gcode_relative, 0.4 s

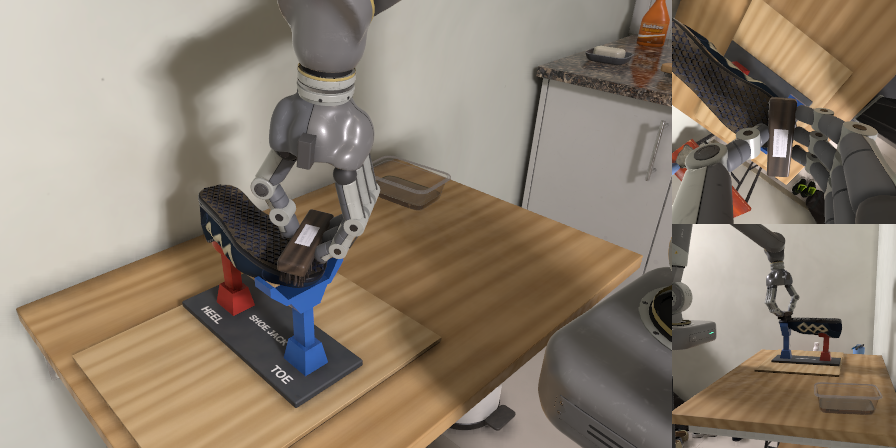R 422 259 229, 15 0 -99, -78 -61 -12, 28, tips 0 -30 175, 30 22 178, 0 21 177, -30 20 177. Base. Camera -94 613 588, 70 -52 -49, -60 -80 -1

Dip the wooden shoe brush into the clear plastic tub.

G91 G1 X96.0 Y15.5 Z5.6 A0.2 B4.9 C0.1 S13.4
